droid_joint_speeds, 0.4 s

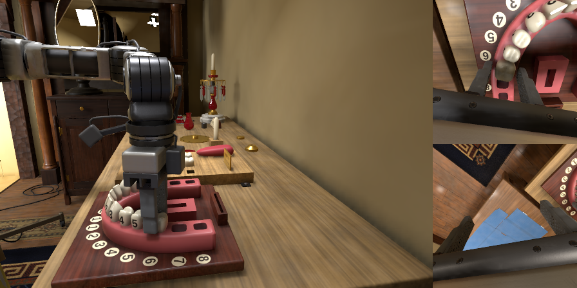R joints 121 28 -94 98 -62 96 -109, 396 -81 287, 0 0 -100, 0 100 0, 110. L joints 88 35 -93 81 89 -86 68, 520 189 75, 0 0 -100, -38 92 0, 42. Torso joints 424. Base. Camera 779 -109 298, -44 86 -26, 89 46 1

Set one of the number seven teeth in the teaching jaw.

[0.00, 0.00, 0.00, 0.00, 0.00, 0.00, 0.00, 0.00, 0.13, 0.35, 0.10, 0.44, 0.07, -0.19, -0.31, 0.62, 0.000, 0.000, 0.000, 0.000]
